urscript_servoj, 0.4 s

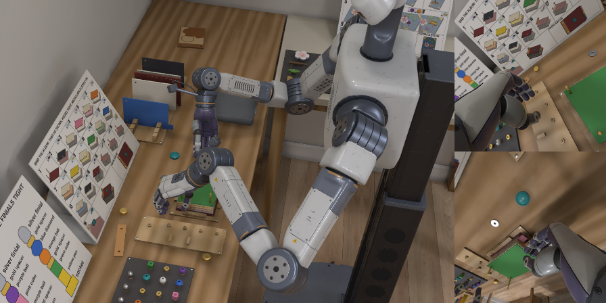R joints 23 16 -22 97 59 -100 118, 486 -41 79, -13 94 -31, 0 -31 -95, 4, tips 16 39 122, 21 57 125, 4 58 125, -12 57 121, -27 57 109. L joints 26 45 -41 122 24 -82 51, 498 202 95, 0 0 -100, -100 0 0, 31, tips 15 -24 125, 21 -70 126, 4 -70 126, -12 -70 122, -28 -72 110. Torso joints 734. Base. Camera 230 1342 1325, 9 -75 -66, -98 -17 6
servoj([0.4009, 0.2845, -0.3813, 1.6863, 1.0259, -1.7371, 2.0528]) # right
rq_move(245) # right
set_thumb([0.016, 0.039, 0.122]) # right
set_index([0.021, 0.057, 0.125]) # right
set_middle([0.004, 0.058, 0.125]) # right
set_ring([-0.012, 0.057, 0.121]) # right
set_little([-0.027, 0.057, 0.109]) # right
servoj([0.4524, 0.7810, -0.7119, 2.1335, 0.4131, -1.4377, 0.8873]) # left
rq_move(173) # left
set_thumb([0.015, -0.024, 0.125]) # left
set_index([0.021, -0.070, 0.126]) # left
set_middle([0.004, -0.070, 0.126]) # left
set_ring([-0.012, -0.070, 0.122]) # left
set_little([-0.028, -0.072, 0.110]) # left
set_torso([0.734])
set_base([0.000, 0.000, 0.0000])

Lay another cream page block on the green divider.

servoj([0.1646, 0.3947, -0.1738, 1.9426, 0.9775, -1.4914, 1.9935]) # right
rq_move(232) # right
set_thumb([0.016, 0.036, 0.123]) # right
set_index([0.021, 0.060, 0.125]) # right
set_ring([-0.012, 0.059, 0.121]) # right
set_little([-0.028, 0.062, 0.109]) # right
set_index([0.021, -0.069, 0.126]) # left
set_little([-0.027, -0.072, 0.110]) # left
set_base([0.000, 0.000, 0.0001])
